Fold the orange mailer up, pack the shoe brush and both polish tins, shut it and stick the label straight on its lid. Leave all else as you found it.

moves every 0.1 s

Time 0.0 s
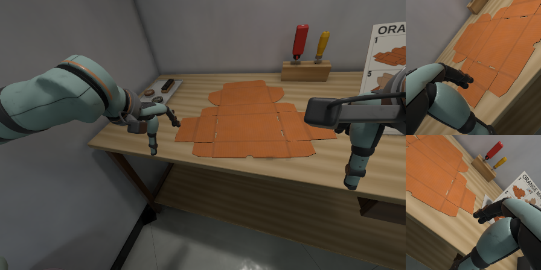C542 R541553287501600500542500591080t513490603i518589604m503590605e598506231 L466567323500600500458500409080t513510603i518411604m503410605e383533284 E527524

R500499499 L499498498
E490500
R501498498 E466502
R501498498 L500499499 E433503
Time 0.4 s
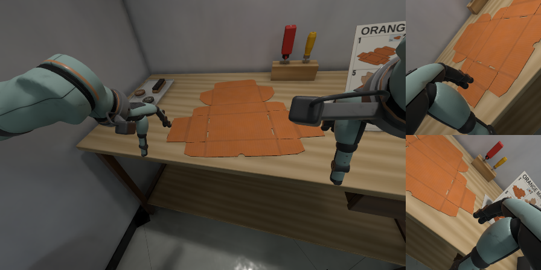C543 R537552290501600500535500594080t513490603i518589604m503590605e597506238 L458567320500600500465500407080t513510603i518411604m503410605e379532275 E522524

E400505
E379505
E372506
L500498498 E382505
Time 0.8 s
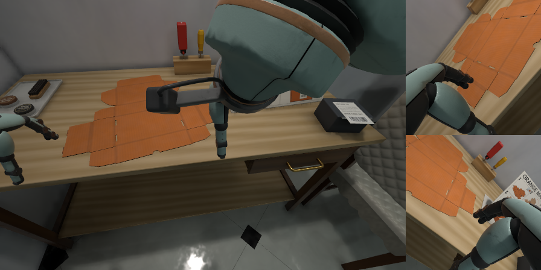C546 R502551300501600500488500599080t513490603i518589604m503590605e579505282 L419566291500600500511500401080t513510603i518411604m503410605e369532215 E493525

E408504
E444502
hold
hold
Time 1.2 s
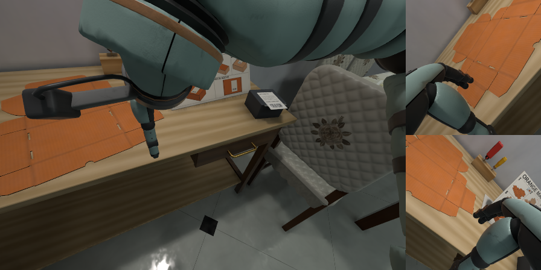C545 R484552299501600500465500594080t513490603i518589604m503590605e563506299 L405566270500600500535500406080t513510603i518411604m503410605e375532185 E478526

hold
hold
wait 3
R501495499 L501494498
R502488498e502488495 L501488498e500494500
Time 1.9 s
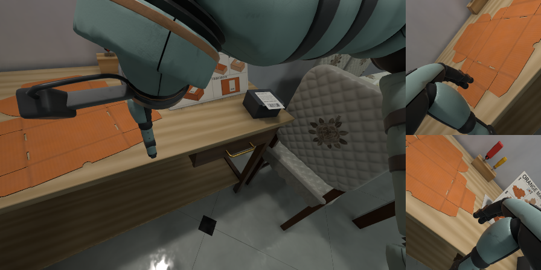C545 R483551299501600500465500594080t513490603i518589604m503590605e563505299 L405566270500600500535500406080t513510603i518411604m503410605e375532184 E478526

R502482497501500501500e503478491 L501482497501500501500e500488500
R502477497e503474490 L501477496e499487501
R502475497e502475491 L502475497e499487503
R501474500e502475490 L501473499e500486504
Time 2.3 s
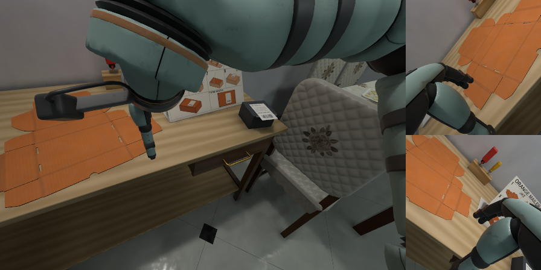C542 R481553304500600501464499593080t513490603i518589604m503590605e562506302 L402568275499600501536501407080t513510603i518411604m503410605e373536189 E478526

R501478501500500500500e502478492 L500477500e500487503
R501481500e501480493 L501481500e500487502
R501481499e501480493 L501481500501500500500e501487501
R502482499e501481494 L501481499e501487501
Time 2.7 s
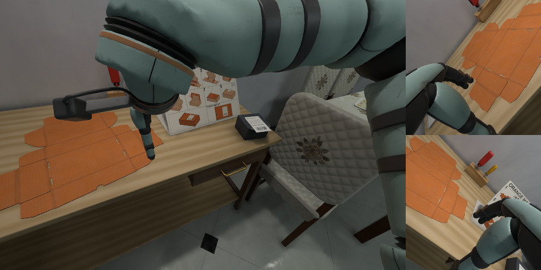C540 R478555310500600501464499593080t513490603i518589604m503590605e560507304 L400570280500600501536501407080t513510603i518411604m503410605e372540194 E478526

R502480499e501479494 L501480499e501485501
R501478500e501477493 L502478499e502483502
R501478500e501477493 L501478499e502482502
R501479500e501478493 L501478500e502481502
